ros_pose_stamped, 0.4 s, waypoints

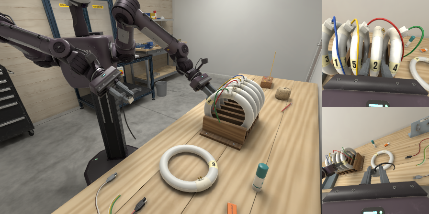R 526 268 247, 41 76 -50, 70 -62 -36, 21. L 392 646 162, 58 59 -56, 71 -70 0, 30. Camera 1056 348 467, -89 6 -45, 9 100 -5
right_pose: {position: {x: 0.5263, y: 0.2675, z: 0.2472}, orientation: {x: -0.823, y: -0.275, z: -0.365, w: 0.339}}
right_gripper: {position: 0.0212}
left_pose: {position: {x: 0.3921, y: 0.6463, z: 0.1617}, orientation: {x: -0.815, y: -0.343, z: -0.432, w: 0.180}}
left_gripper: {position: 0.0295}

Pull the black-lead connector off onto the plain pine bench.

right_pose: {position: {x: 0.5265, y: 0.2682, z: 0.2469}, orientation: {x: -0.822, y: -0.277, z: -0.366, w: 0.336}}
right_gripper: {position: 0.0001}
left_pose: {position: {x: 0.3915, y: 0.6463, z: 0.1598}, orientation: {x: -0.817, y: -0.345, z: -0.428, w: 0.175}}
left_gripper: {position: 0.0405}
